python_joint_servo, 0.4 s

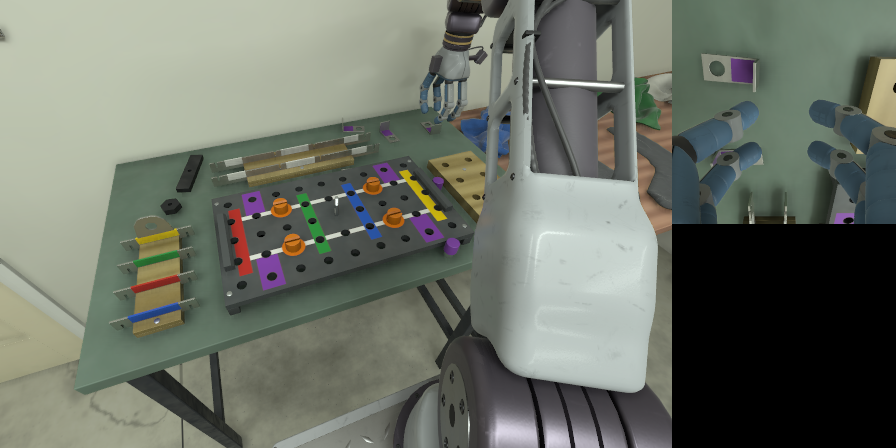R joints 29 50 61 2 70 149, 918 -337 64, -1 4 -100, -100 -3 1, 38, tips 19 -27 147, 18 27 146, -18 27 146, -18 -27 147. Torso joints 373. Camera 300 163 461, 64 -23 -73, -34 -94 0
arm.servo_j([0.505, 0.869, 1.070, 0.027, 1.229, 2.593])
arm.gripper.move(0.038)
arm.move_thumb(0.019, -0.027, 0.147)
arm.move_index(0.018, 0.027, 0.146)
arm.move_middle(-0.018, 0.027, 0.146)
arm.move_ring(-0.018, -0.027, 0.147)
torso.move(0.373)

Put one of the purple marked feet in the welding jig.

arm.servo_j([0.531, 1.011, 0.838, 0.002, 1.290, 2.698])
arm.move_thumb(0.019, -0.026, 0.147)
arm.move_index(0.018, 0.028, 0.147)
arm.move_middle(-0.018, 0.027, 0.147)
